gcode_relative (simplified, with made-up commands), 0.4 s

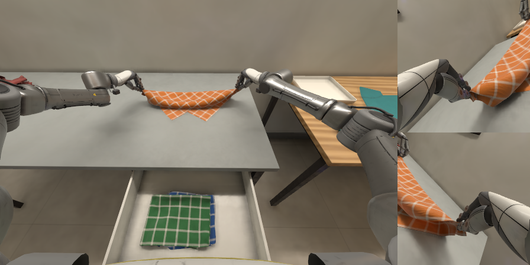R 872 -224 909, 41 28 -87, 72 48 49, 0, tips 17 41 136, 27 55 136, 6 54 137, -11 51 131. L 869 325 900, 40 -26 -88, -75 46 -48, 0, tips 17 -41 136, 25 -54 136, 6 -55 136, -11 -51 131. Base. Head 0 49. Camera 136 0 1363, 66 0 -75, 0 -100 0

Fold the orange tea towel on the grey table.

T1 G91 G1 X13.6 Y3.6 Z-7.6 A-0.2 B-0.1 C-2.2 S0.0
T2 G91 G1 X15.6 Y-7.5 Z-27.5 A1.5 B2.4 C3.0 S0.0
